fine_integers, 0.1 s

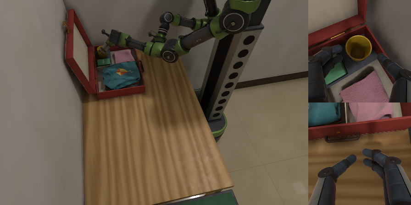R 370 -165 92, 53 0 -85, 0 -100 -1, 12, tips 0 -15 146, 12 14 147, -12 14 147. L 667 -257 105, 54 -36 -76, -55 -83 0, 73, tips 0 46 145, 12 -44 146, -12 -44 146. Base. Camera 591 953 1050, -13 -58 -80, -98 21 1
36979,-16500,9236,-30136,75,-8671,1228,0,-1520,14584,1152,1435,14673,-1152,1401,14664,66659,-25691,10486,26535,-7943,9828,7302,0,4600,14479,1152,-4429,14645,-1151,-4395,14616,0,0,0

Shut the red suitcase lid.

36985,-16486,9237,-30145,75,-8677,1219,0,-1534,14591,1152,1447,14685,-1151,1439,14584,64871,-22365,14898,25980,-7974,10590,7183,0,4492,14479,1152,-4327,14645,-1152,-4433,14617,-1,-15,-1
